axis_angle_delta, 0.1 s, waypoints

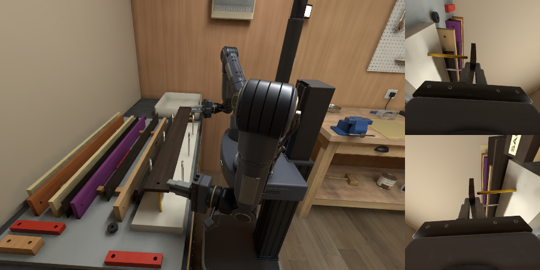R 347 -340 170, 97 24 0, 0 0 -100, 12. L 356 333 171, 96 -27 0, 0 0 100, 12. Base. Camera 264 777 590, 1 -88 -47, -100 -3 4

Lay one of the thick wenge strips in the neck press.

right position: -0.1 0.1 -1.2; rotation: 0.37 -0.36 0.86 0.3; gripper: 0.7
left position: -0.1 0.1 -1.3; rotation: -0.63 0.36 -0.69 0.4; gripper: 0.8
base: 0.1 0.0 0.0
